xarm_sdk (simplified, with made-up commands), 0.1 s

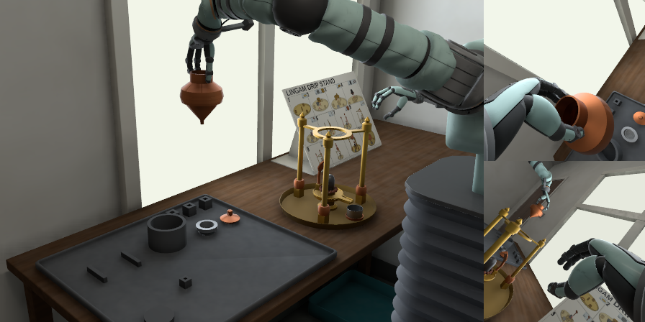R 440 -249 242, 34 61 -72, 47 55 69, 33, tips 13 17 104, 20 61 105, 5 62 105. L 576 352 423, 0 1 -100, -98 22 0, 47, tips 13 -8 104, 20 -67 105, 5 -68 105. Base. Camera -377 1195 698, 65 -67 -36, -72 -70 0
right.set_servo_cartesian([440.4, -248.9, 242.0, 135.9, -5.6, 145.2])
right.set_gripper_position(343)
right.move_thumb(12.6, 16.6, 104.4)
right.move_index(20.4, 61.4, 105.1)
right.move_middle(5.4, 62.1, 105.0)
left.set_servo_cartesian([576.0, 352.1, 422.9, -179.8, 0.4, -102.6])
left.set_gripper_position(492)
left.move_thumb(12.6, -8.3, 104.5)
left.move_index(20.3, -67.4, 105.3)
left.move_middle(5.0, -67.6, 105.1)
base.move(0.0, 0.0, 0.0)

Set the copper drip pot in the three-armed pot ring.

right.set_servo_cartesian([440.4, -249.1, 242.0, 136.0, -5.6, 145.2])
right.set_gripper_position(347)
right.move_thumb(12.8, 16.7, 104.4)
right.move_index(20.9, 61.7, 105.1)
left.set_servo_cartesian([559.0, 302.4, 425.9, -180.0, 0.0, -105.8])
left.set_gripper_position(340)
left.move_thumb(13.7, -28.6, 101.5)
left.move_index(19.2, -56.8, 104.1)
left.move_middle(5.0, -57.2, 102.9)
